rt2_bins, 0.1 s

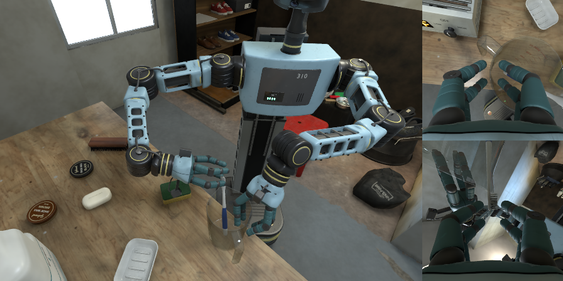R 445 -231 1090, -1 98 -19, -89 -9 -45, 28, tips 19 -22 131, 19 22 131, -19 22 131, -19 -22 131. L 560 -164 1038, 38 -37 -85, -61 -79 7, 19, tips 19 17 131, 19 -17 131, -19 -17 131, -19 17 131. Camera 841 -262 1577, -73 0 -68, -3 100 3

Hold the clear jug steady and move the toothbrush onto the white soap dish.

0 128 128 128 128 128 128 191 128 128 128 128 128 128 128 128 128 128 128 128 128 128 128 128 128 128 234 128 126 128 128 130 128 128 130 128 128 126 128
